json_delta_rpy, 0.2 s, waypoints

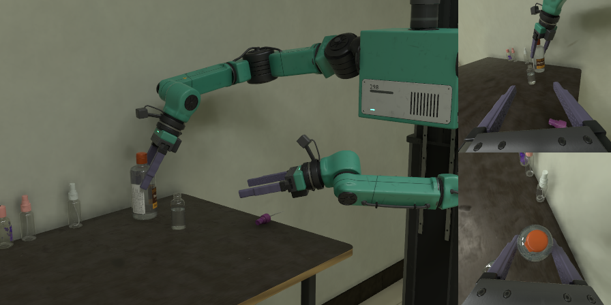R 515 -492 102, 44 -22 -87, -45 -89 0, 61. L 394 -242 106, 50 -83 -25, -86 -51 0, 80. Camera 1397 722 523, -68 -70 -23, -71 70 -2

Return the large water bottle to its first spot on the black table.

{"right": {"position": {"x": 0.5, "y": 0.5, "z": -7.3}, "rotation": {"roll": 0.5, "pitch": -0.1, "yaw": -0.4}, "grip": 1.00}, "left": {"position": {"x": -0.9, "y": -0.4, "z": 0.7}, "rotation": {"roll": -0.4, "pitch": -0.4, "yaw": -0.5}}}
